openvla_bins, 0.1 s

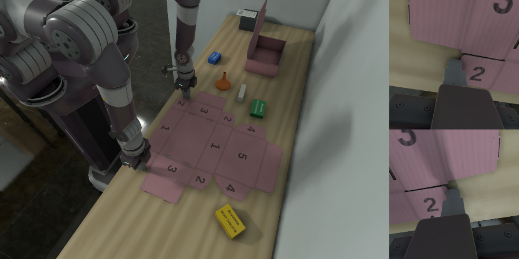R -189 132 775, -1 61 79, -40 72 -56, 0. L -37 -152 989, 1 59 81, -39 74 -54, 0. Base. Camera 714, 0 -60 -80

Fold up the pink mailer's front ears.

128 123 124 128 128 128 1 127 126 122 128 128 128 1 128 128 128
